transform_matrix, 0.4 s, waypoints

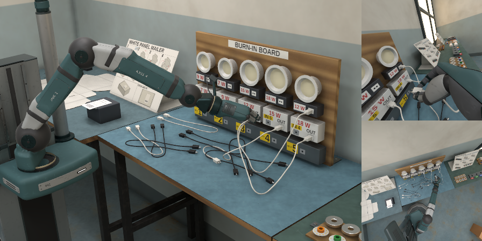R 572 535 193, 7 84 -54, 100 -8 0, 4, tips 15 33 125, 16 59 126, 7 45 63. Base. Camera 1469 -676 802, -67 64 -38, 71 70 -5
matrix: 0.040 0.997 0.070 0.572 0.543 -0.081 0.836 0.535 0.838 0.005 -0.545 0.193; gripper: 0.004; thumb: 0.015 0.033 0.125; index: 0.016 0.059 0.126; middle: 0.007 0.045 0.063
base: 0.000 0.000 0.000

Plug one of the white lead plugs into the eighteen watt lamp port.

matrix: 0.043 0.996 0.072 0.573 0.532 -0.084 0.843 0.534 0.846 0.002 -0.533 0.192; gripper: 0.000; thumb: 0.016 0.043 0.122; index: 0.018 0.048 0.122; middle: 0.007 0.045 0.064
base: -0.063 0.000 0.001
